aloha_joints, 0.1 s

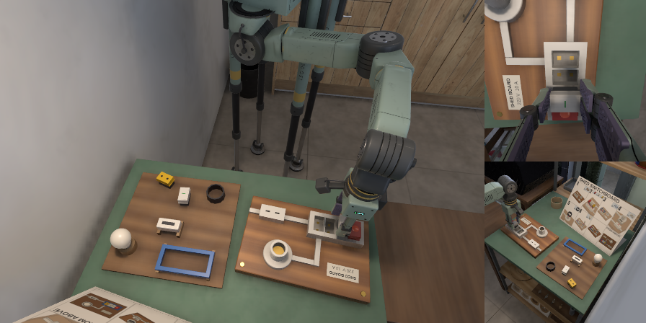R joints -93 100 84 86 80 97 81, 591 430 868, 0 0 -100, -96 -27 0, 39. Torso joints 581. Base. Camera 947 376 1476, -52 -30 -80, -49 87 -1
[-1.628, 1.751, 1.469, 1.493, 1.395, 1.687, 1.413, 0.32, 0.581, 0.000, 0.000, 0.000]

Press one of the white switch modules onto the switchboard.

[-1.630, 1.737, 1.479, 1.500, 1.406, 1.673, 1.410, 0.25, 0.581, 0.000, 0.000, 0.000]
